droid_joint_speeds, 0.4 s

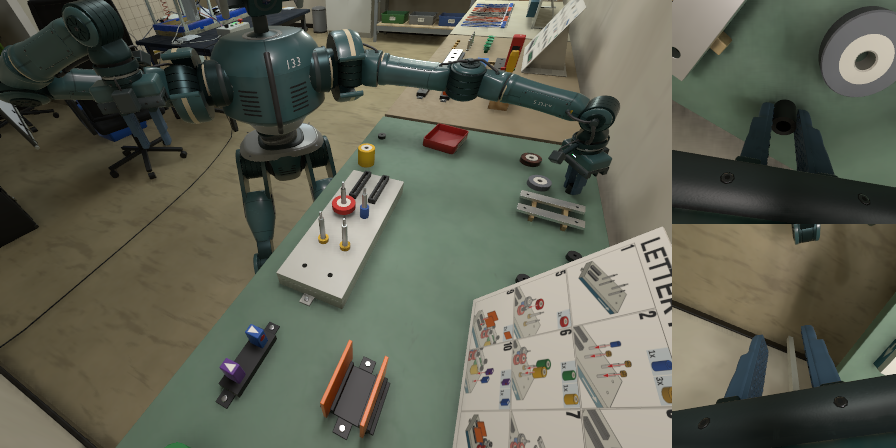R joints 131 69 -93 127 -55 108 -116, 288 -265 242, 0 1 -100, 1 100 1, 33. L joints 86 60 -94 22 -92 76 -135, 457 729 19, 4 21 -98, -99 16 -1, 21. Torso joints 285. Base. Camera 942 -17 542, -70 14 -70, 23 97 -5

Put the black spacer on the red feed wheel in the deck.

[0.00, 0.01, 0.00, 0.00, 0.00, 0.00, 0.00, 0.70, 0.14, 0.09, -0.03, 0.19, -0.08, 0.11, 0.09, 1.00, 0.000, 0.000, 0.000, 0.000]
